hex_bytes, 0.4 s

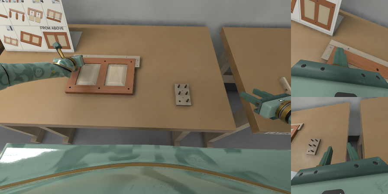R 405 464 262, -20 58 79, 97 1 24, 46. L -376 563 542, -15 55 82, 98 1 18, 0. Base. Camera 1471, 0 88 47, 100 0 0

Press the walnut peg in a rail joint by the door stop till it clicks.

80080080080080080095B8BE7FE7A4800800800FFF800800800
